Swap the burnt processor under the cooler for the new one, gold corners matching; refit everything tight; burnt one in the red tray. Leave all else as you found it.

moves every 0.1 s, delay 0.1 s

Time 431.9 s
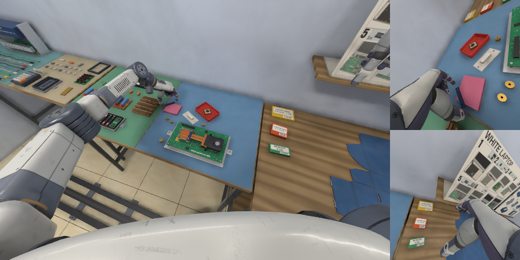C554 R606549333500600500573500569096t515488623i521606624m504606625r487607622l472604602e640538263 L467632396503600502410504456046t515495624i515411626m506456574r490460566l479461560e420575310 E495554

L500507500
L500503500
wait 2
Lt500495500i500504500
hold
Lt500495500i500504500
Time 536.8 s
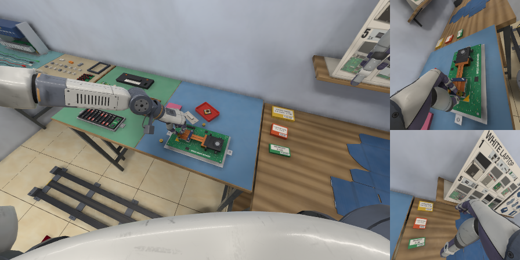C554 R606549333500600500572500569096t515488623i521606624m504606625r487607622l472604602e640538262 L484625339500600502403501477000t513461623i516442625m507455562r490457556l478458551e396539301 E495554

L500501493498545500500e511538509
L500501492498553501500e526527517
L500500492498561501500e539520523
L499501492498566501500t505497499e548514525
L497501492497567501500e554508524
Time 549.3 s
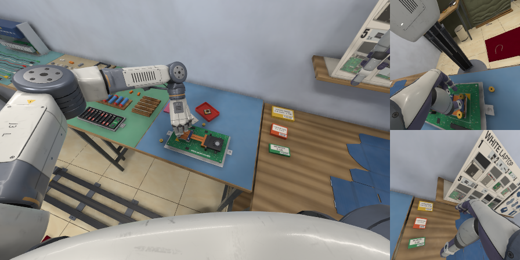C554 R606549333500600500572500569096t515488623i521606624m504606625r487607622l472604602e640538263 L484620338500600500473500596012t515472624i515434625m506457574r490460566l478461560e423552315 E495554

Re500500500 L501499500500442499500e452495480
L501499500500443499500
Re500500500 L500499499502444499500e457484476
L500500498504446498500
L501500498507457498500e474473481
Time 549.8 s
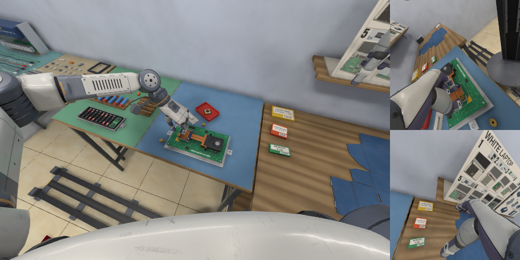C554 R606549333500600500572500569096t515488623i521606624m504606625r487607622l472604602e640538263 L484619338499600501405499532012t515472624i515434625m506457574r490460566l478461560e401549305 E495554

L501500498509473498500
L501500498510485500500
L501501498510489501500e505469498
L501500498509489501500
L501500498509489500500e510473500
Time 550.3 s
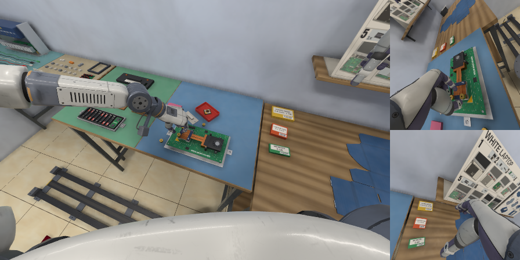C554 R606549333500600500573500569096t515488623i521606624m504606625r487607622l472604602e640538263 L485620338497599516400499492012t515472624i515434625m506457574r490460566l478461560e395536300 E495554

L501501497509489500500e498496498
L501502496511488502500e487525497
L501503497515486505500e484547498
L501501500518485506500e488556499
L501501500519485506500
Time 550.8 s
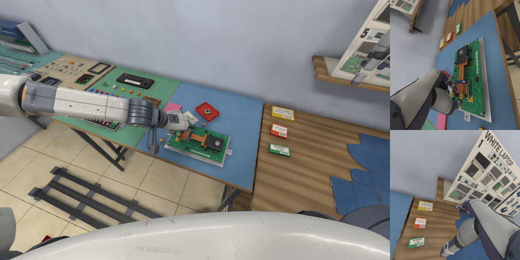C554 R606549333500600500572500569096t515488623i521606624m504606625r487607622l472604602e640538263 L485620337488594533404498471012t515472624i515434625m506457574r490460566l478461560e393539299 E495554

L502501500520484507500
L504503499524481511500
L505505499527477515500
L505507499527477518500
L505509499524478518500
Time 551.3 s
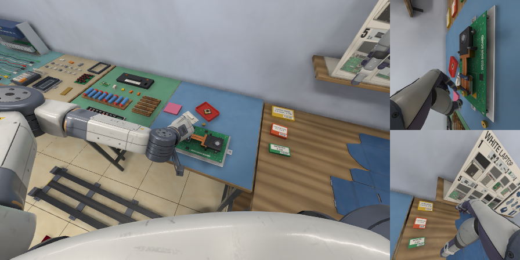C554 R606548333500600500572500569096t515488623i521606624m504606625r487607622l472604602e640538263 L485620337463575555416499445012t515472624i515434625m506457574r490460566l478461560e403558306 E495554

L504511499517483515500
L502513499509491510500
L500513500504497505500e516509502
L499511500e507503501
L499507500
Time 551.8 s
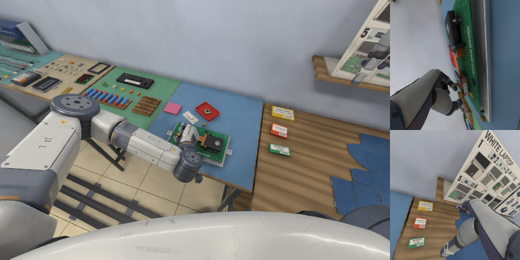C554 R606549333500600500572500569096t515488623i521606624m504606625r487607622l472604602e639538263 L485625337437550559432501427012t515472624i515434625m506457574r490460566l478461560e424570313 E495554

L500503500
hold
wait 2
Lt500496500i500504500
hold
Lt500496500i500505500
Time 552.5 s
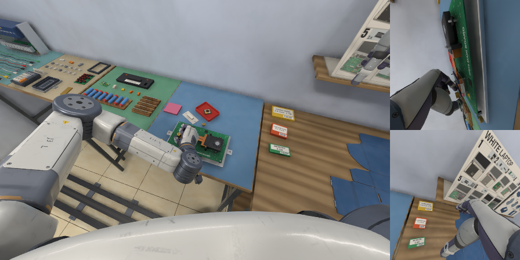C554 R606549333500600500572500569096t515488623i521606624m504606625r487607622l472604602e640538263 L485626337437550560431500427011t515471624i515434625m506457574r490460566l478461560e425570313 E495554

Lt500496500i500505500
Lt500496500i500505500
Lt500496500
Lt501483494i503518493m500500499r500500499l501500499
Lt505465482i508535480m500500497r500500497l501500497
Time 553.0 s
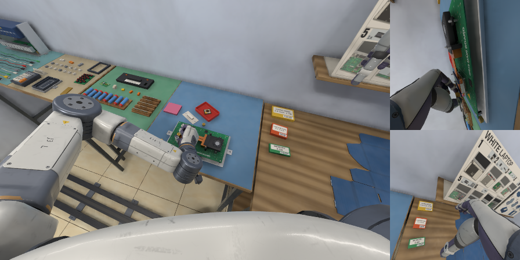C554 R606549333500600500572500569096t515488623i521606624m504606625r487607622l472604602e639538263 L485626337437550560431500427002t515466624i516441626m506457574r490460566l479461560e425570313 E495554

Lt508451467i512547464
Li511545465m500500497r500500497l501500497
Li511546465m500500497r500500497l501500497
Lm500500497r500500497
Lt508455469i512549464m500500497r500500497l500500498
hold
